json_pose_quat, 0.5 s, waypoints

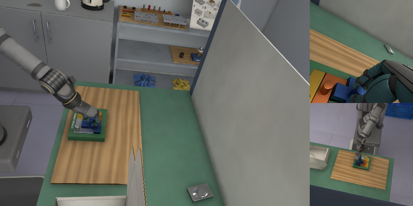R 441 5 66, 8 19 -98, 91 -42 0, 8, tips 13 27 104, 21 46 106, 5 48 105. Camera 471 -629 739, 22 73 -65, 97 -14 18
{"arm": {"position": [0.441, 0.005, 0.066], "rotation": [0.058, -0.839, -0.535, -0.087], "gripper": 0.008, "thumb": [0.013, 0.027, 0.104], "index": [0.021, 0.046, 0.106], "middle": [0.005, 0.048, 0.105]}}

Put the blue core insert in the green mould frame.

{"arm": {"position": [0.441, 0.007, 0.060], "rotation": [-0.003, -0.841, -0.540, -0.043], "gripper": 0.000, "thumb": [0.015, 0.040, 0.100], "index": [0.018, 0.038, 0.102], "middle": [0.005, 0.042, 0.103]}}
